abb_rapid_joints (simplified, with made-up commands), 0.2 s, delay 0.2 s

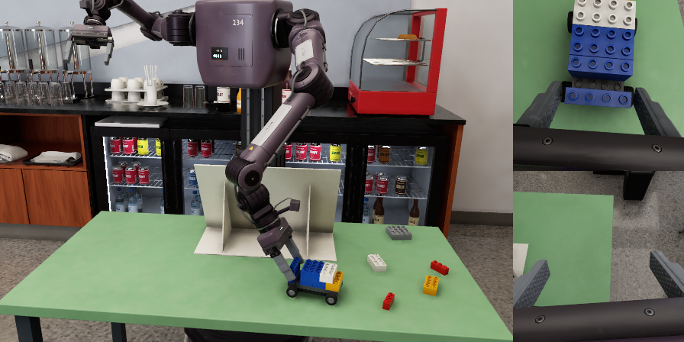R joints 90 128 -61 136 -66 29 -95, 345 -395 545, 60 28 -75, 46 -89 4, 110. L joints 62 26 -113 54 -69 -26 45, 457 362 59, -6 54 -84, 99 11 0, 78. Torso joints 859. Base. Camera 1428 721 633, -86 -42 -29, -44 90 1
T_ROB_R: MoveAbsJ [90.4,128.1,-61.2,135.9,-66.5,28.6,-94.8], v10, fine, tool0;
T_ROB_R: g_MoveTo 110.0;
T_ROB_L: MoveAbsJ [61.7,25.7,-113.3,54.0,-69.2,-26.4,45.2], v10, fine, tool0;
T_ROB_L: g_MoveTo 77.8;
Set_torso [859.4];
Set_base [0.0,0.0,0.0];

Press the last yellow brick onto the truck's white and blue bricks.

T_ROB_R: MoveAbsJ [90.5,128.1,-61.3,136.0,-66.4,28.6,-94.8], v10, fine, tool0;
T_ROB_L: MoveAbsJ [65.1,30.0,-111.9,62.1,-73.8,-27.9,48.1], v200, fine, tool0;
T_ROB_L: g_MoveTo 82.8;
